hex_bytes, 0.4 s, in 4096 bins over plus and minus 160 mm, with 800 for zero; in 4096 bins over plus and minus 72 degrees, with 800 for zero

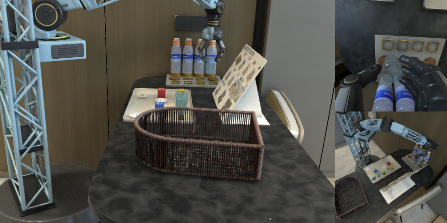R 249 375 1995, -1 100 0, -100 -1 2, 48, tips 0 -36 176, 30 30 178, 0 36 179, -30 30 178. Base. Camera 523, 1 33 94, 100 -2 0

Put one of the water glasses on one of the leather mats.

6AC714924800800800C9D8008387ED8007F27F88007E07FB8007E97FB800800800
